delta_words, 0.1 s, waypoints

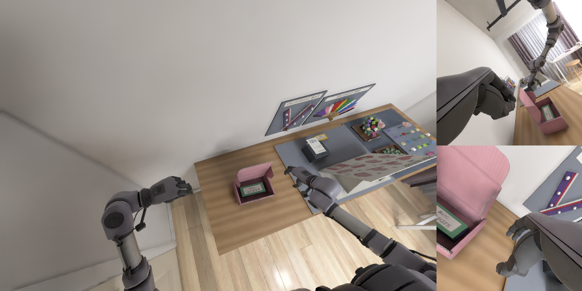R 407 803 234, 0 100 0, -30 0 95, 61, tips 15 9 125, 24 85 126, 5 85 125, -11 40 66, -27 38 59. L -116 589 120, 58 79 20, -72 62 -32, 0, tips 15 -43 122, 21 -53 126, 5 -49 125, -12 -41 60, -27 -39 55. Base. Camera 1722, 0 87 49, 100 0 0

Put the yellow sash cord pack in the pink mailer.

R right 9 up 5 away 10 ccw 1 open 1t500498500i500500500m500499500r500500500l500500500 L right 0 tipaway 0t500498501i500502499m500501499r500500500l500501499 B500500500
